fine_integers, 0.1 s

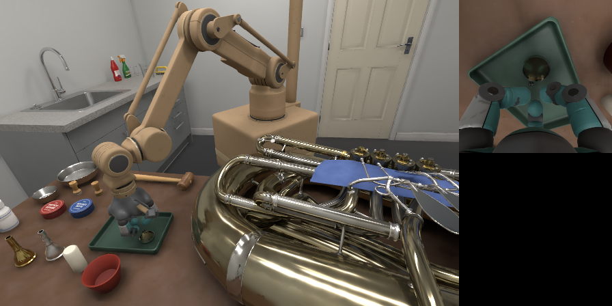R 206 -626 43, 0 0 -100, -15 -99 0, 16, tips 0 -19 109, 16 9 112, -16 9 112. Camera 752 -616 511, -76 43 -49, 53 85 -8
20551,-62563,4264,-31316,2385,28,1585,0,-1879,10924,1564,903,11228,-1570,906,11232

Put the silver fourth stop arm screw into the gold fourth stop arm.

20362,-62338,4122,-31162,3885,30,1564,0,-1959,11002,1591,846,11256,-1588,844,11232
